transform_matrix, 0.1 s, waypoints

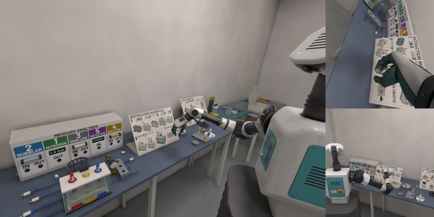R 484 -486 155, 15 -25 -96, 78 63 -4, 22, tips 15 28 125, 24 65 125, 6 65 125, -10 40 66, -21 39 60. Base. Camera 233 494 685, 35 -88 -33, -92 -39 7
matrix: -0.611 0.777 0.151 0.484 0.738 0.628 -0.245 -0.486 -0.286 -0.038 -0.958 0.155; gripper: 0.022; thumb: 0.015 0.028 0.125; index: 0.024 0.065 0.125; middle: 0.006 0.065 0.125; ring: -0.010 0.040 0.066; little: -0.021 0.039 0.060
base: 0.000 0.000 0.000

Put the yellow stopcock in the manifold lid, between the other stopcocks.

matrix: -0.605 0.782 0.149 0.484 0.743 0.622 -0.248 -0.485 -0.286 -0.039 -0.957 0.155; gripper: 0.020; thumb: 0.015 0.029 0.124; index: 0.023 0.065 0.125
base: -0.009 -0.016 -0.015
